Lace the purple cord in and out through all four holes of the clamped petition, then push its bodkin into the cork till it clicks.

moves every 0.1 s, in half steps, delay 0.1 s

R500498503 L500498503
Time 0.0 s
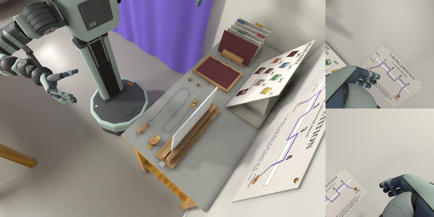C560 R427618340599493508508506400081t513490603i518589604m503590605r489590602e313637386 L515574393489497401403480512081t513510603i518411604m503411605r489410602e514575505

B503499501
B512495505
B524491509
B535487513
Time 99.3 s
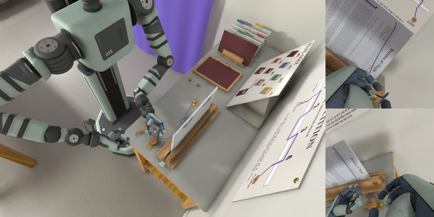C560 R460682324567536565559528424011t515523590i514556592m506537562r491533556e354621315 L489692325481499402402497519011t515477591i514444592m505464562r492466555e502682430

hold
hold
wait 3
L496498497
L494496492
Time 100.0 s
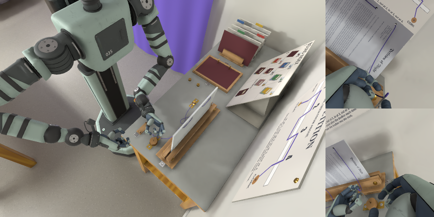C560 R460682324567536565559528424011t515523590i514556592m506537562r491533556e354621315 L489692325481499402402497519011t515478591i514444592m505464562r492466555e501682430

L495496494
hold
hold
hold
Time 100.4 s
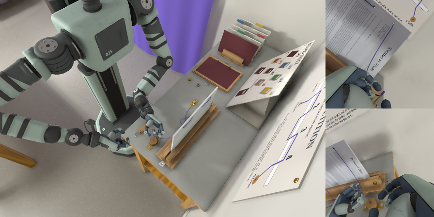C560 R460682324567536565559528424011t515523590i514556592m506537562r491533556e354621315 L488692324481499402402497519011t515478591i514444592m505464562r492466555e501682429

Lt500496500i501504500
L499500503t500495500i501505500
Li501505500
Li500505500
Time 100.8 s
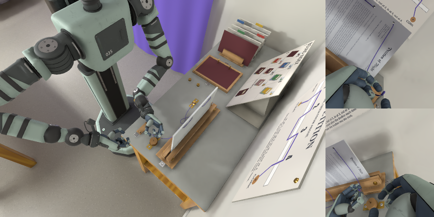C560 R460682324567536565559528424011t515523590i514556592m506537562r491533556e354621315 L488692324481499402402497519007t515475591i515447592m505464562r492466555e501682429

Lt500498499i500505500
Li500505500
Lt500498500i501505500
Lt500497500i501505499
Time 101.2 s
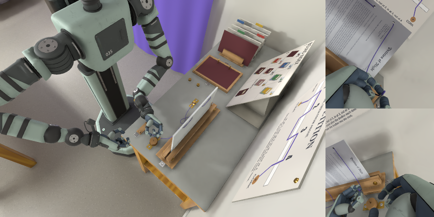C560 R460682324567536565559528424011t515523590i514556592m506537562r491533556e354621315 L488692324481499402402497519000t515471590i516454592m505464562r492466555e501682429

Lt500496500
Lt500498500i500501500
Lt500498499i500503499m500500499
Lt501495497i501506497m500500497r500500498
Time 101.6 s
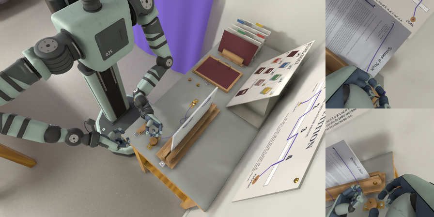C560 R460682324567536565559528424011t515523590i514556592m506537562r491533556e354621315 L488692324481499402402497519000t515470591i516456592m505464562r492466555e501682429

hold
Lm500500497r500500497
Lt500495498i501505497m500500497
Lr500500498
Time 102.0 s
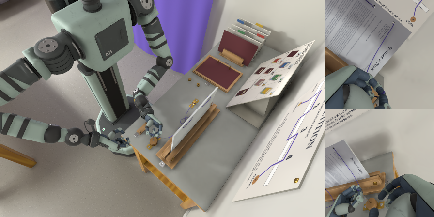C560 R460682324567536565559528424011t515523590i514556592m506537562r491533556e354621315 L488692324481499402402497519000t515469590i517458591m506463559r492466553e501682429

Lm500500497r500500498
hold
Lm500500497r500500498
L501500502t500495498r500499498
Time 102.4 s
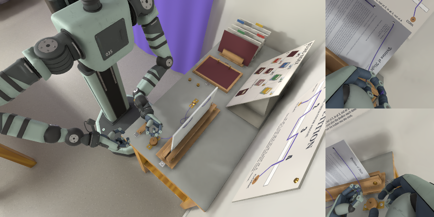C560 R460682324567536565559528424011t515523590i514556592m506537562r491533556e354621315 L488692324481499402402497519000t515468590i518460591m506463555r492466550e501682429

Li499504498m500499498r500499498
Lr500499498
Lm500499499
Li501504497r500499499
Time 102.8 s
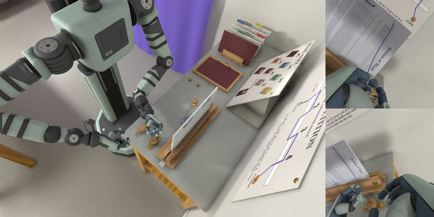C560 R460682324567536565559528424011t515523590i514556592m506537562r491533556e354621315 L488692324481499402402497519000t514467590i516460591m506462553r492465548e501682429

Lt501493497i501506496
Lt502489494i502510493m500500501
Lt502487493i502511492
hold
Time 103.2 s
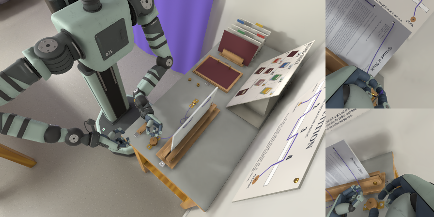C560 R460682324567536565559528424011t515523590i514556592m506537562r491533556e354621315 L488692324481499402402497519000t514467590i517460591m506462553r492464547e501682429

Lm500500499
hold
hold
hold
hold
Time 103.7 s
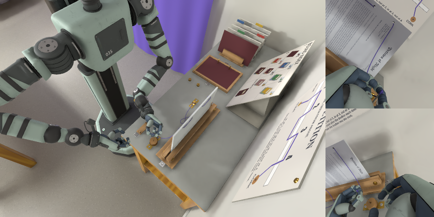C560 R460682324567536565559528424011t515523590i514556592m506537562r491533556e354621315 L488692324481499402402497519000t514466590i517460591m506462553r492464547e501682429

hold
Lt501492495i501506494m500500502r500500501
Lt501502500i500495499m500501506r500501504
Lt500509501i498486501r500502506
